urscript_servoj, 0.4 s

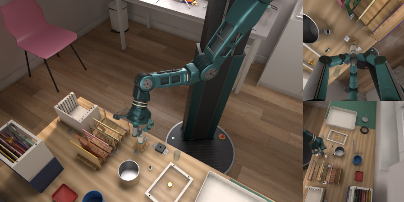R joints 72 20 78 31 -72 128, 275 -421 138, -1 0 -100, -93 37 1, 23, tips 0 -20 151, 17 10 151, -17 10 151. Torso joints 821. Base. Camera 815 -384 959, -65 2 -76, 3 100 0
servoj([1.2495, 0.3563, 1.3549, 0.5329, -1.2643, 2.2288])
rq_move(215)
set_thumb([0.000, -0.020, 0.151])
set_index([0.017, 0.010, 0.151])
set_middle([-0.017, 0.010, 0.151])
set_torso([0.821])
set_base([0.000, 0.000, 0.0000])

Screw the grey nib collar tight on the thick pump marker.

servoj([1.2858, 0.5681, 0.9960, 0.6827, -1.7036, 1.3947])
rq_move(208)
set_thumb([0.000, -0.022, 0.152])
set_index([0.019, 0.011, 0.152])
set_middle([-0.019, 0.011, 0.152])
set_base([0.000, 0.000, -0.0002])
